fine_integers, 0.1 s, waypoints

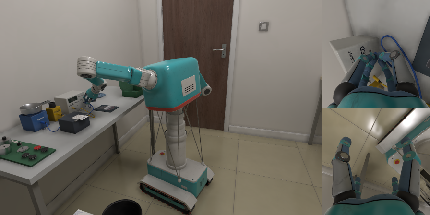R 177 -273 489, 0 0 -100, 0 100 0, 126, tips 0 -73 123, 72 0 123, 0 72 123, -72 0 123. L 500 375 814, 72 10 -69, -39 -77 -51, 2, tips 0 10 120, 1 0 121, 0 -6 122, -15 0 122. Base. Camera -729 1184 1277, 55 -76 -36, -82 -57 -4
17722,-27324,48908,-1,-31402,5,12610,0,-7256,12321,7241,0,12327,0,7239,12327,-7241,0,12326,50025,37455,81366,-24669,8270,-9930,235,0,979,12044,150,0,12121,0,-596,12213,-1543,0,12200,0,0,0

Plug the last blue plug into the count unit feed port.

17720,-27314,48903,-1,-31406,2,12610,0,-7253,12323,7235,0,12329,0,7235,12329,-7235,0,12329,50523,37183,81250,-24433,8381,-10176,0,0,-1134,10343,-3157,0,8616,0,2928,8693,2055,0,9200,2,0,0
